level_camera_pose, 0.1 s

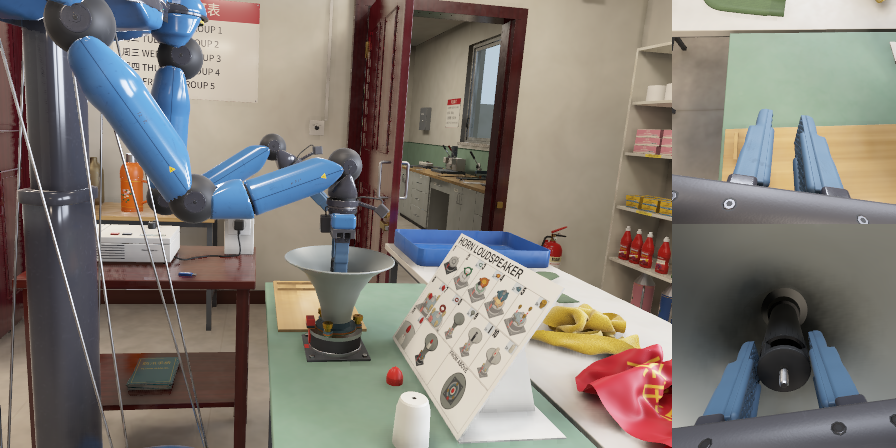R 23 300 1109, 0 100 0, 11 0 -99, 43. L -15 217 1477, 71 70 6, -2 11 -99, 22. Base. Camera 493, 1 18 98, 100 -5 0
R506575527500600500511500401043 L496554619571570506498511401022 B500500500

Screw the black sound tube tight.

R506575527500600500511500401036
